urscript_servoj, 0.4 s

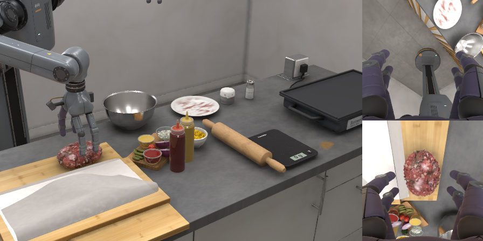R joints 22 105 -37 100 -78 77 45, 467 -536 96, -3 0 -100, -72 70 2, 128, tips 22 -74 176, 22 73 176, -22 73 176, -22 -73 176. L joints 139 36 -120 80 -53 99 -53, 587 132 428, 0 0 -100, 0 -100 0, 151, tips 22 88 176, 22 -88 176, -22 -88 176, -22 88 176. Torso joints 701. Camera 1018 -1796 841, -15 88 -45, 98 18 1
servoj([0.3907, 1.8282, -0.6385, 1.7430, -1.3699, 1.3372, 0.7855]) # right
rq_move(40) # right
set_thumb([0.022, -0.074, 0.176]) # right
set_index([0.022, 0.073, 0.176]) # right
set_middle([-0.022, 0.073, 0.176]) # right
set_ring([-0.022, -0.073, 0.176]) # right
servoj([2.4204, 0.6225, -2.0884, 1.3989, -0.9282, 1.7288, -0.9225]) # left
rq_move(0) # left
set_thumb([0.022, 0.088, 0.176]) # left
set_index([0.022, -0.088, 0.176]) # left
set_middle([-0.022, -0.088, 0.176]) # left
set_ring([-0.022, 0.088, 0.176]) # left
set_torso([0.701])

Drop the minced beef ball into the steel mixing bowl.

servoj([0.3523, 1.7876, -0.6745, 1.7355, -1.4241, 1.2610, 0.8021]) # right
rq_move(82) # right
set_thumb([0.022, -0.063, 0.176]) # right
set_index([0.022, 0.056, 0.176]) # right
set_middle([-0.022, 0.056, 0.176]) # right
set_ring([-0.022, -0.056, 0.176]) # right
